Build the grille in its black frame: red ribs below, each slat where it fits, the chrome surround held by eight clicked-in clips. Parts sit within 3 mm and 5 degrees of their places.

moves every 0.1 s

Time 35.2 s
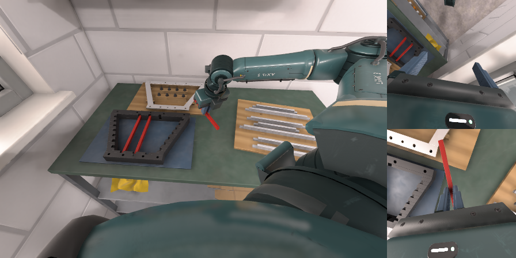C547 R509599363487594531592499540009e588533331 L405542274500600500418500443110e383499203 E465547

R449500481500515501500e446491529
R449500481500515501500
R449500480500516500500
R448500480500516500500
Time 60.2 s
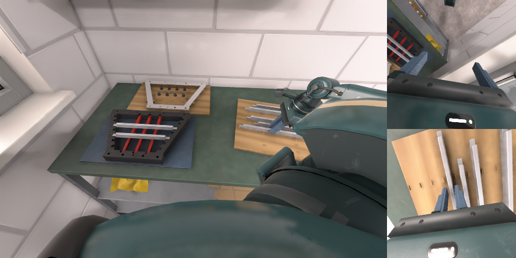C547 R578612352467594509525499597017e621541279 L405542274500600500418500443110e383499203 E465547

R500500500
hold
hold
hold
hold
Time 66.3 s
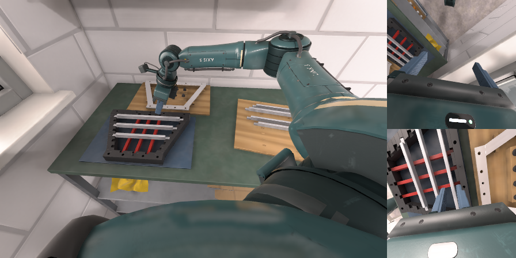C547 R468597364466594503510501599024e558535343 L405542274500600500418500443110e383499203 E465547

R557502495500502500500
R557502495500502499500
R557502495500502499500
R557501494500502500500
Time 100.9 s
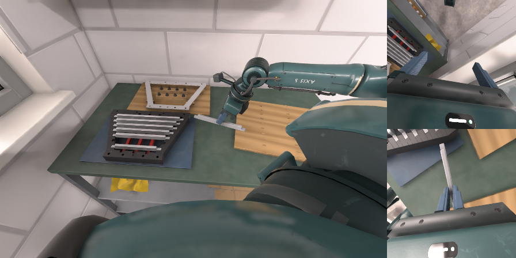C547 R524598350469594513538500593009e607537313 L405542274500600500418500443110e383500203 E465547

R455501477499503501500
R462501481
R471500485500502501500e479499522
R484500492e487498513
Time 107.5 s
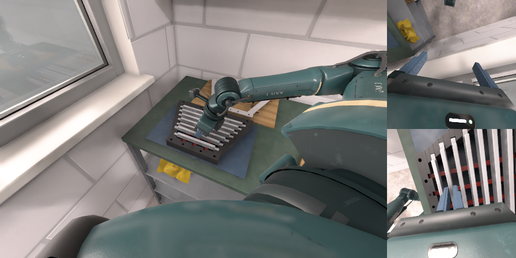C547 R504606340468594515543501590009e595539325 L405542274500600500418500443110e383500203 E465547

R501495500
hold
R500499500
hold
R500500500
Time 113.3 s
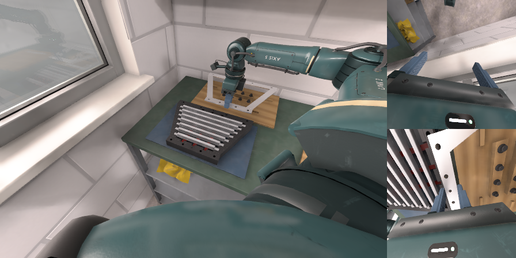C547 R535599374500600500544500590028e593537327 L405542274500600500418500443110e383500203 E465547

R471500466
R471500466
R472500466499499500500
R472500466
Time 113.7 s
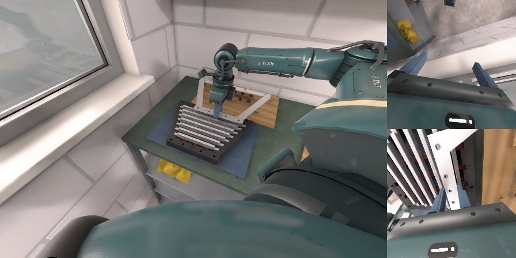C547 R523599359500600499544501590028e591536329 L405542274500600500418500443110e383500203 E465547

R472500466
R472500466
R472500466
R472500466e481498511
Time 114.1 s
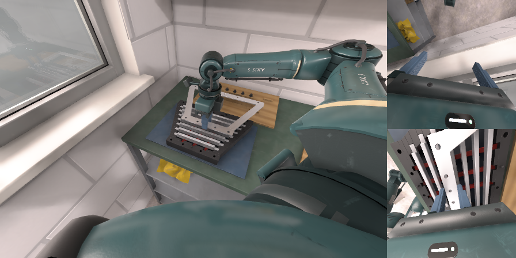C547 R511599345500600499543501590028e585537332 L405542274500600500418500443110e383500203 E465547

R473501467e479497512
R477506472e480499511
R483510479500499500500
R490508488
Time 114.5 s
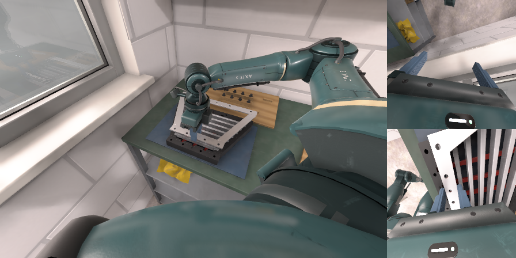C547 R502602334500600498543502590028e577537337 L405542274500600500418500443110e383500203 E465547

R495505494
hold
R499500500501500500500
hold
hold
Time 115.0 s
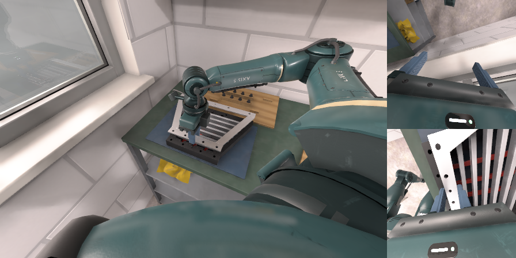C547 R501603333500600498543502590028e576537338 L405542274500600500418500443110e383500203 E465547

hold
R498501493
R495502486502500499500
R494504486
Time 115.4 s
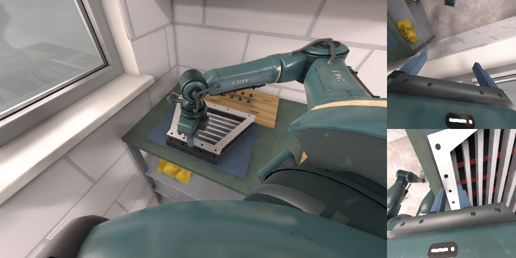C547 R500604329500600500543500590028e574537338 L405542274500600500418500443110e383500203 E465547

R496506490501499500500
R499508495
R500508499
R500507500
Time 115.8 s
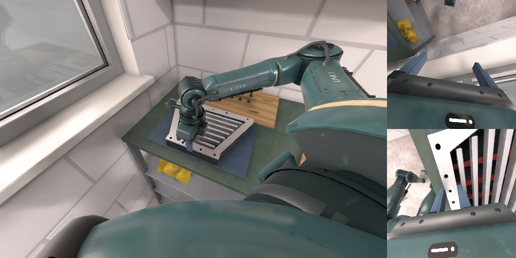C547 R499607327500600500542500591028e572539339 L405542274500600500418500443110e383500203 E465547

R500507500
hold
hold
hold
R500502500500500500510
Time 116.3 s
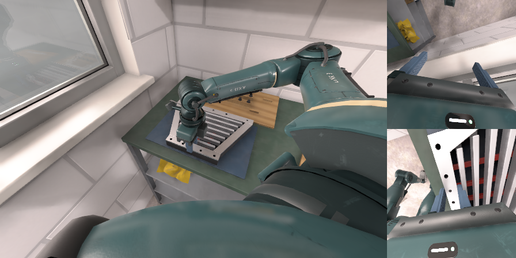C547 R499608327500600500542500591028e572540339 L405542274500600500418500443110e383500203 E465547

hold
hold
R500501502
hold
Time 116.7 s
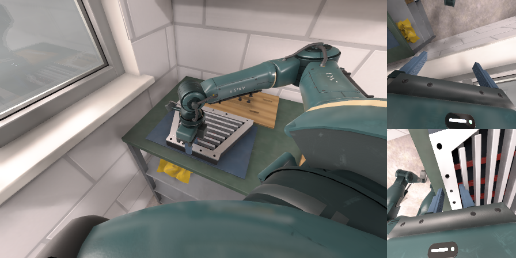C547 R499608327500600499542501591037e572540339 L405542274500600500418500443110e383500203 E465547

R500501502500500500493
hold
hold
hold
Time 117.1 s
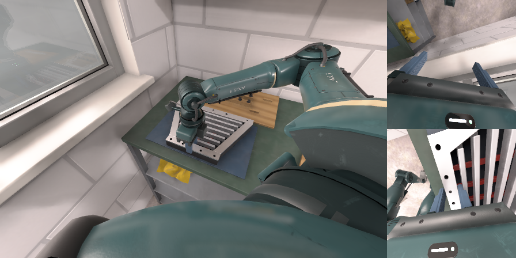C547 R499609327500600499542501591030e572540339 L405542274500600500418500443110e383500203 E465547

R502482503500501500500
R505468510501503500492
R513472526501506501500
R520487541501509502500
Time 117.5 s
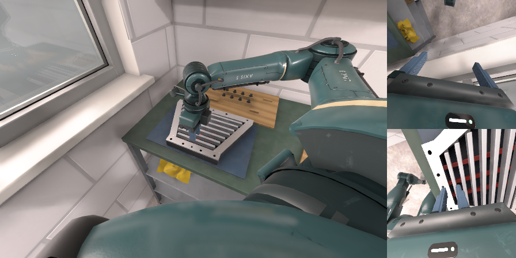C547 R503599335499600501548500588022e577537337 L405542274500600500418500443110e383500203 E465547

R525496550501512503500
R525499551502512503500
R525500551502512502500
R524501551502512502500e511497493 Le500501500
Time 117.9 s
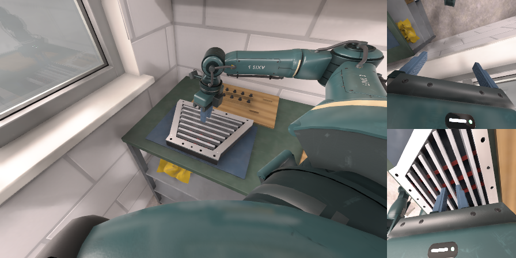C547 R513599357495600503563501578022e586537332 L405542274500600500418500443110e383500203 E465547

R525501552502512502500
R525500552503512503500
R525500551503513502500
R525501551503513502500
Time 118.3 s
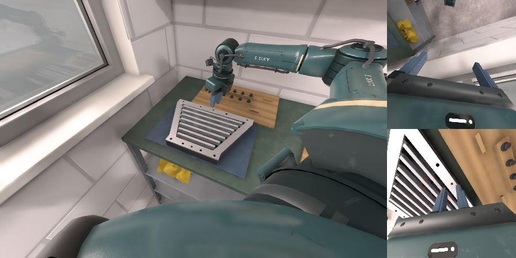C547 R522598376493599507574501567022e588536331 L405542274500600500418500443110e383500203 E465547

R524501551503512502500
R524501551503512502500
R524500551504512501500
R524501551504512501500
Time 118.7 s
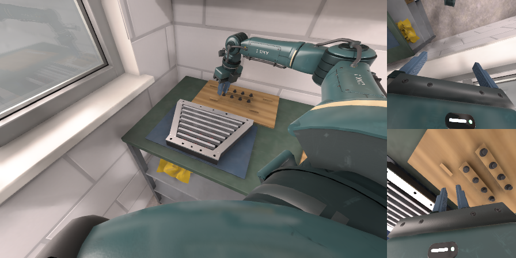C547 R534599401492599513586500550022e584537333 L405542274500600500418500443110e383500203 E465547

R524501551503512501500
R523501550503511501500
R519501542503510501500
R514501532503508501500
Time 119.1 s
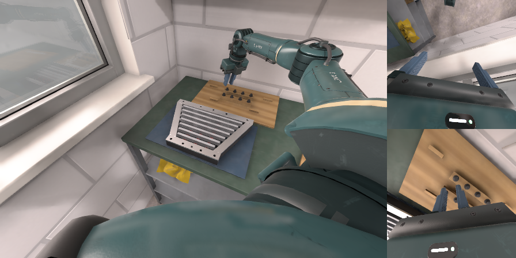C547 R543599419492598517593501538022e572539339 L405542274500600500418500443110e383500203 E465547

R507500518
R502500507
hold
hold
hold
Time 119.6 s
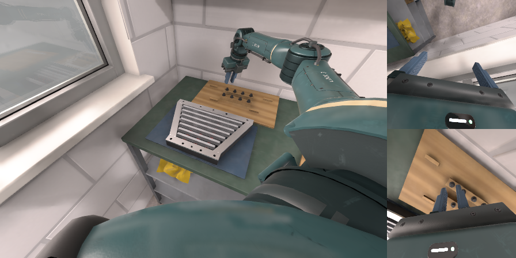C547 R545599424493598519594500534022e567539341 L405542274500600500418500443110e383500203 E465547

hold
R499510501
R499521501
R499525501
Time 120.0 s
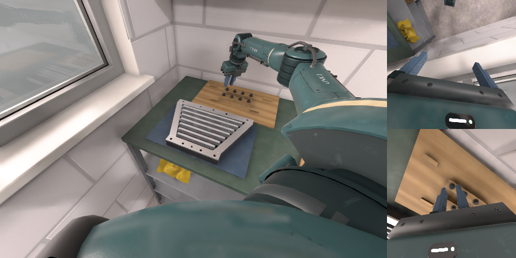C547 R544605424493598519594500534022e566541341 L405542274500600500418500443110e383500203 E465547

R500521501
R500512500
R500504500
hold
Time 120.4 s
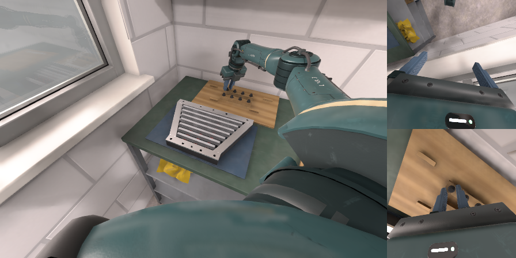C547 R545609424493598519594500534022e565544341 L405542274500600500418500443110e383500203 E465547

R500500500500501500478
hold
hold
hold
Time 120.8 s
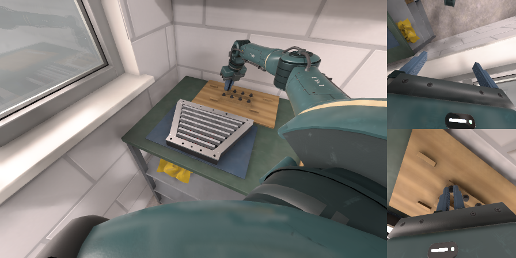C547 R545609424493598519594500533010e565544341 L405542274500600500418500443110e383500203 E465547

hold
hold
R500483500
R498467498e508481500
R490462487
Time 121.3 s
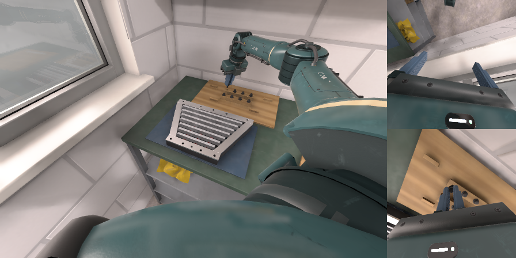C547 R544602424493598520594500534010e566540341 L405542274500600500418500443110e383500203 E465547

R481470474
R474483464
R470495458
R467500456
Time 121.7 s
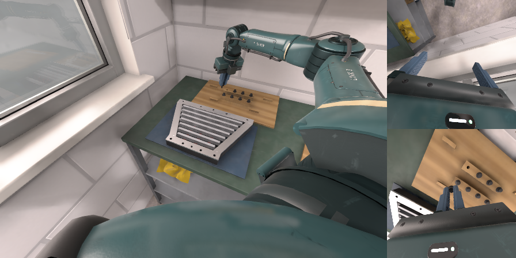C547 R532594408493598520594500534010e579535336 L405542274500600500418500443110e383500203 E465547

R466501455
R466501455
R467500455
R466500456
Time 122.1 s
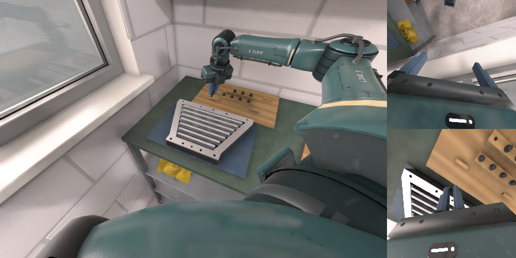C547 R518594388493598520594500533010e583535334 L405542274500600500418500443110e383500203 E465547

R466501456
R467501456e492496504
R467500456
R466500456500500500500
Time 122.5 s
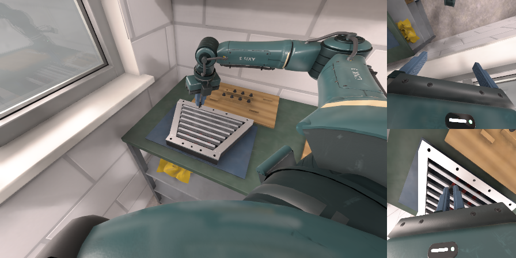C547 R504594369493598519594500533010e580534335 L405542274500600500418500443110e383500203 E465547

R466501455
R467501456
R467500456
R467500456e467497511
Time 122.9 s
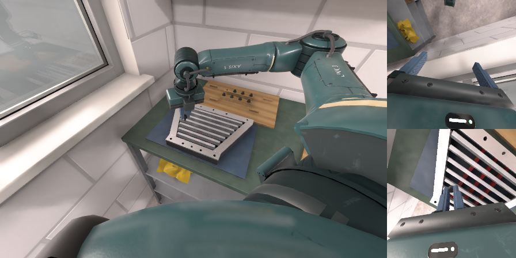C547 R490594350493598519594500533010e571534340 L405542274500600500418500443110e383500203 E465547

R467502457e464495510
R472509463e467500508 Le500500499
R480515472
R489511485
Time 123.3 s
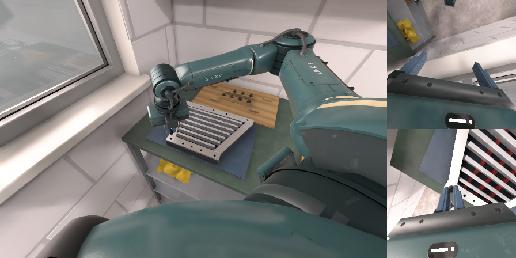C547 R480598336493598519594500534010e557534343 L405542274500600500418500443110e383499203 E465547

hold
R499500500
R500500500
hold
R500504501
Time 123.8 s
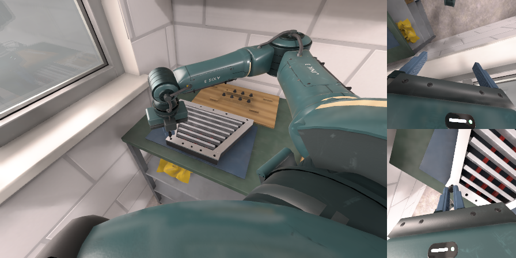C547 R480599335493598519594500533010e555535343 L405542274500600500418500443110e383499203 E465547

R500507501
R500509501
R500509500
R500510500
